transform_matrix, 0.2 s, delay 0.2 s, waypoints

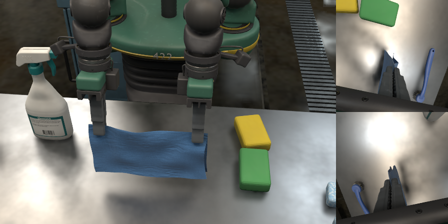R 589 -89 153, 22 0 -97, -97 0 -22, 3. L 589 121 152, 23 0 -97, 97 0 23, 3. Base. Camera 1203 132 786, -73 -9 -68, -11 99 -1
right matrix: -0.003 -0.975 0.224 0.589 -1.000 0.003 0.000 -0.089 0.000 -0.224 -0.975 0.153; gripper: 0.003
left matrix: -0.003 0.974 0.227 0.589 1.000 0.002 0.004 0.121 0.004 0.227 -0.974 0.152; gripper: 0.003
base: 0.000 0.000 0.000

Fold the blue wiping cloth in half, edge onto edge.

right matrix: -0.003 -0.973 0.232 0.592 -1.000 0.003 -0.003 -0.089 0.002 -0.232 -0.973 0.154; gripper: 0.005
left matrix: -0.003 0.971 0.238 0.591 1.000 0.002 0.006 0.122 0.006 0.238 -0.971 0.153; gripper: 0.000
